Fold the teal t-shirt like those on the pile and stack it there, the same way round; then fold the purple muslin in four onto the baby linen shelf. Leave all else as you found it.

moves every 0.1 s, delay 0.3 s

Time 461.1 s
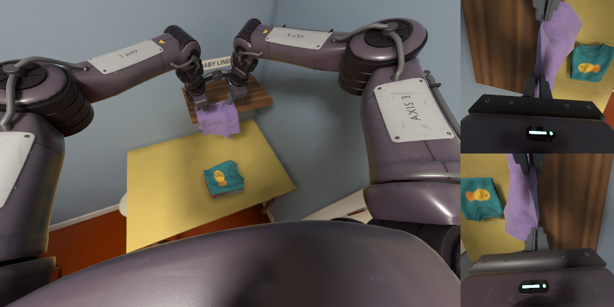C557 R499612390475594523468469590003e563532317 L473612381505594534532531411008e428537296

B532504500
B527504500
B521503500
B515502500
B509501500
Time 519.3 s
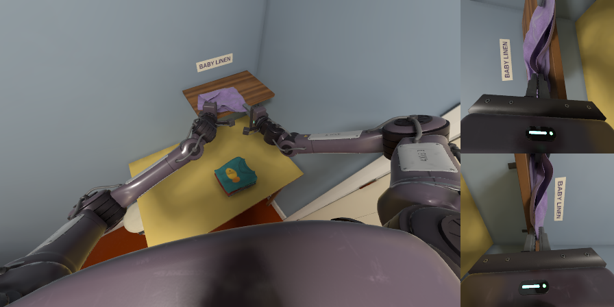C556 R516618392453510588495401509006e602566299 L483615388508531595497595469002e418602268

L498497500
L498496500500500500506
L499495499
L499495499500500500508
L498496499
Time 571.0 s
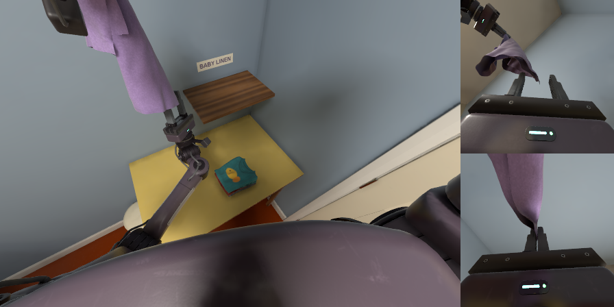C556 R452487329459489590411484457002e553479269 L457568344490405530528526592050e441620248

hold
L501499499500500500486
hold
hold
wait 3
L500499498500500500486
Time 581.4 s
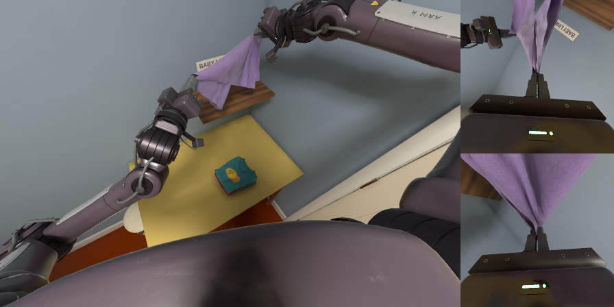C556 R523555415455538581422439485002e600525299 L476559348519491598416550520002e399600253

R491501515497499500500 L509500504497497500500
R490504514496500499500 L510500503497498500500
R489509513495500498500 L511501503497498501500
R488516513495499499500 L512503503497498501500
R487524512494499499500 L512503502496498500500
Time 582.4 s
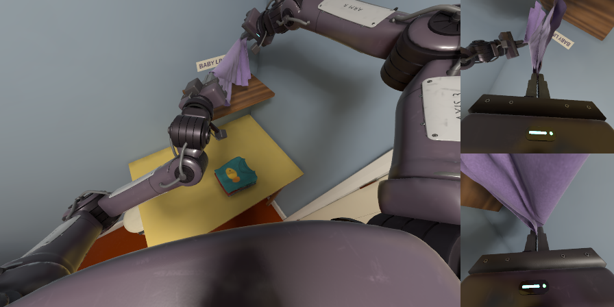C556 R512567432454552572420440492002e577528312 L487561354510503599414550507002e416601268

R493528496495500498500 L507504500497498500500
R493526494495500498500 L506505500498499500500
R493526494496500499500 L505505500498499500500
R493525494496500499500 L503506500497498500500
R493525494496500498500 L503506500
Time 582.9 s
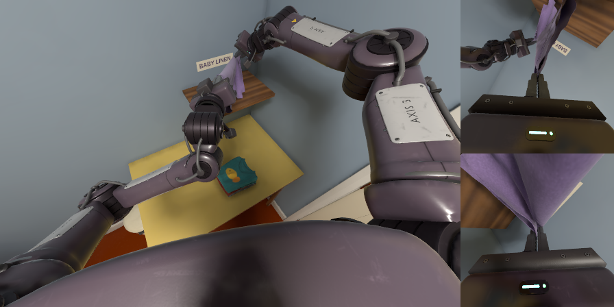C557 R506587434455561565418443498002e564537316 L492565356507510599413550501002e424599274

R493524494497500498500 L503505500498499500500
R493523493497500499500 L502506500498499500500
R493521493497500499500 L502505499498499500500
R494519493497500499500 L501505499498499500500
R495517493497500499500 L501504499499499500500
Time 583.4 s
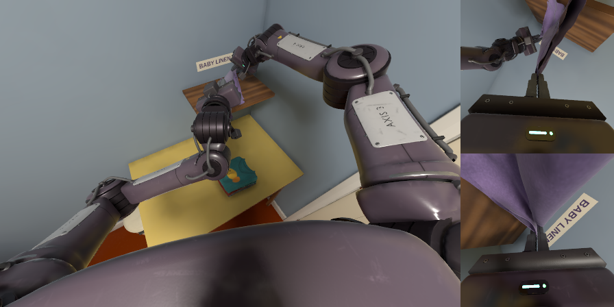C557 R503601432457567560417445502002e558543317 L494569358505515599413549497002e427599275

R495515493498500499500 L501504499499499500500
R497509494
hold
hold
hold
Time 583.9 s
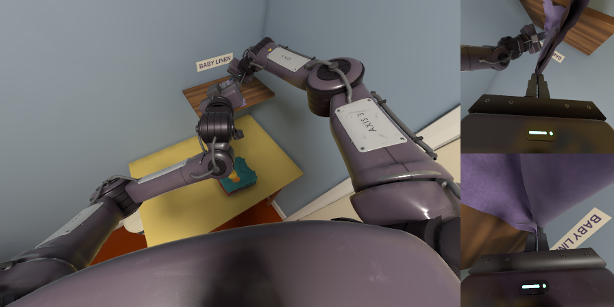C557 R500611430458571557416446504002e554548318 L495572359504517598413549494002e429599276

R500499497499500500500
R500499497 L499499497
R499499496500500500500 L498498497
hold
hold
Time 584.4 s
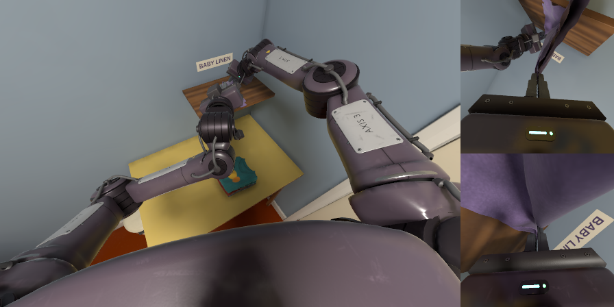C557 R500611431457571556416446505002e552549318 L495572359503518598413549494002e429599276

hold
L500499497
hold
hold
hold
R500499496500500500506
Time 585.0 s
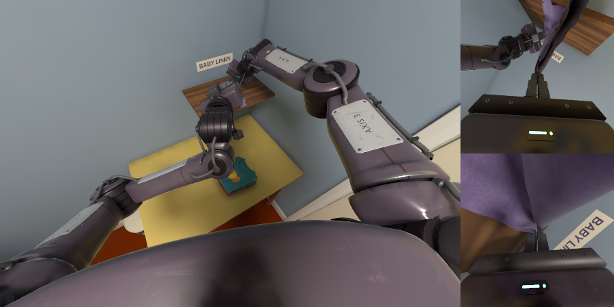C557 R500611431458571556416446505002e552548318 L495572359503518598413549494002e428598276

R501499496500500500516
hold
R501498495501500500527
R502497495
R503496496500501501507
R505493497499502502500
R507489497499504503506e503495500
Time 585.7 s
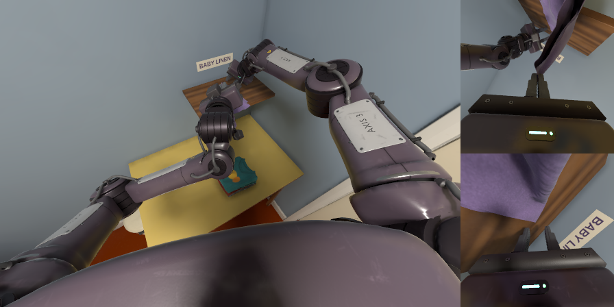C557 R500611430457571557416446504030e554548318 L495572359503518598413549494002e429598276

R509485497498504504500e505491501
R511483497498504505500e506494499
R512482497499506507500
R513482495499509509500
R513482493499509510500
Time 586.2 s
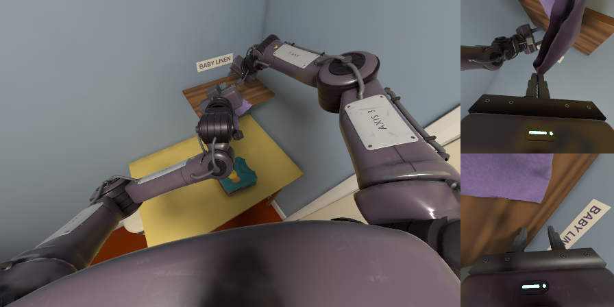C557 R505605430456569557420441511043e560543317 L495572359503518598413549494002e428599276

R513482491499509511500
R514482489499509510500
R514483488499508509500
R513484487499507509500
R512485487499507509500
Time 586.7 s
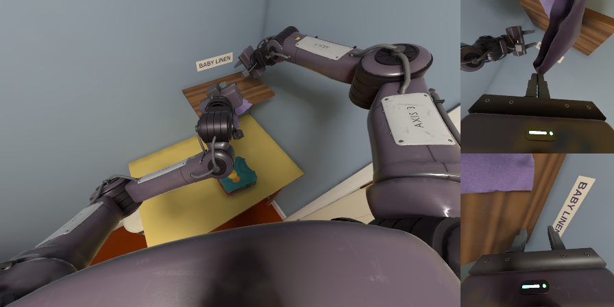C557 R511596428454563563435428524043e573540315 L495571359503518598413549494002e428598276

R512487488499506507500
R510489490500505506500
R505493493
hold
R498499499500500500500
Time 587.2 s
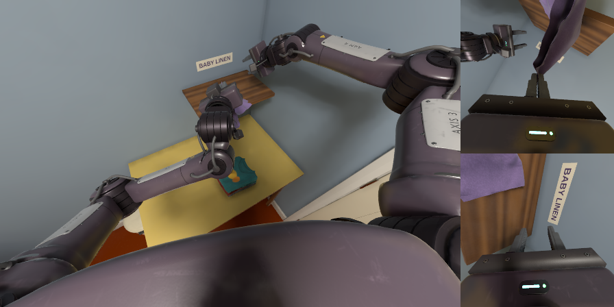C556 R519589422454557568450420533043e588539310 L495571359503518598413549494002e428598276

hold
R499499497500500500503
R502499493499501503500
R505498489499503506504
R506499486499504507500
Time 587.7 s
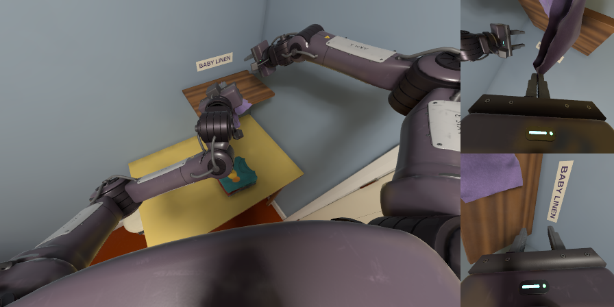C557 R520588422454556569452419534043e591540308 L495571359503518598413549494002e428598276

R506498485499504507506
R505498485499505508500
R505499485499505509507
R505499484499505509500
R506499482498505510500
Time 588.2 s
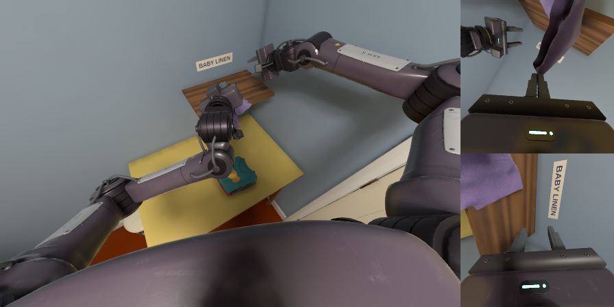C556 R523588415452551571466414539043e599542303 L495571359503518598413549494002e428598276

R507500481498505511500
R508500481498506511504
R508500481498506511500
R507499480499506511500
R507501479498507512500
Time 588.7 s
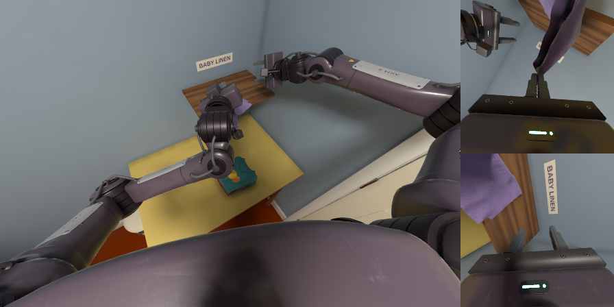C556 R527588407450544574486411544054e607546297 L495571359503518598413549494002e428598276

R508501479498507513505
R508501479498507513500e512502484
R508501478498507513500
R508502477499506513500
R507504477499505514500
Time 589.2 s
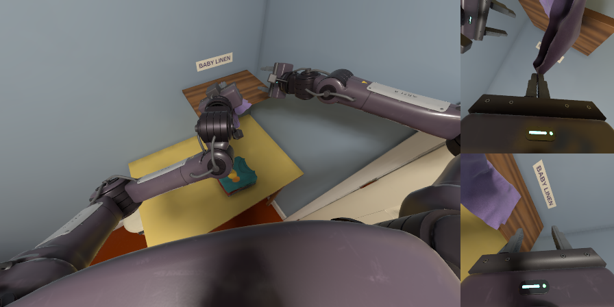C556 R532589397451536579513413547059e616550287 L495571359503518598413549494002e428599276

R506506476499505515500
R505509474499505516500
R503513472499505516500
R502515472499505516500
R501516472499505516500
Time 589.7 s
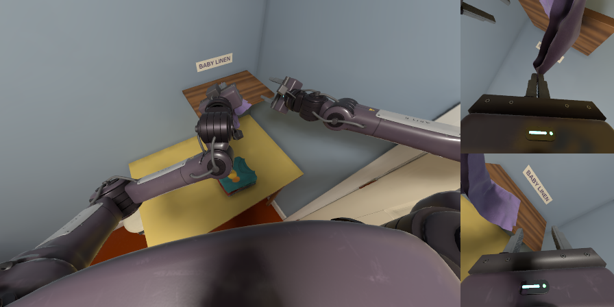C556 R537593383452524584544423547059e623553274 L495572359503518598413549494002e428599276

R500517472499504515500
R498517473499504515500
R497516474499505515500
R495515477499505515500
R493513479500504515500
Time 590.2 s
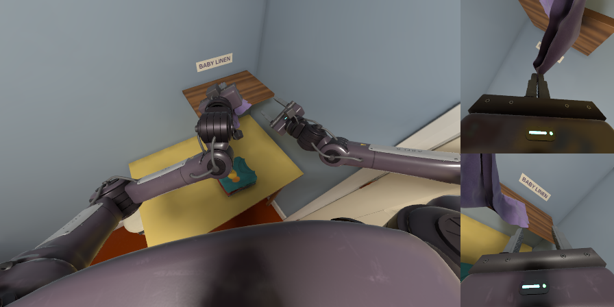C556 R538602368454512588569442544059e624556270 L495572359503518598413549494002e428599276

R493512481500504514500
R493510482499503513500e490515514
R491508482499502512500
R489507483499502512500
R488508484499502511500
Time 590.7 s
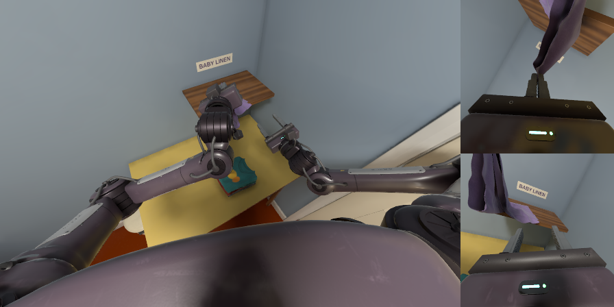C556 R535609358459503591584462539059e622563275 L495572359503518598413549494002e428599276

R487507484499502511500
R486506485499501510500e488523504
R486505486500501509500e490524499
R487505487500501509500e490524497
R487505488499501509500e490523495
